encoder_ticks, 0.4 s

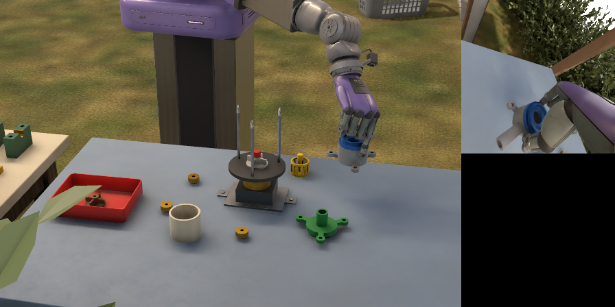R joints -57 82 148 -23 -49 18, 486 585 918, 15 -15 -98, 71 70 0, 29, tips 15 11 123, 15 78 123, 7 31 72, -8 29 65, -17 30 58. Torso joints 702. Base. Camera 1735 777 1561, -83 -30 -47, -33 94 -2
1398,2985,148,1791,1488,2257,29,15,11,123,15,78,123,7,31,72,-8,29,65,-17,30,58,702,0,0,2048

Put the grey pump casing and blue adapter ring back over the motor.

1434,3081,144,1816,1396,2218,14,17,35,118,18,53,119,7,32,71,-8,29,64,-16,31,58,702,0,0,2048
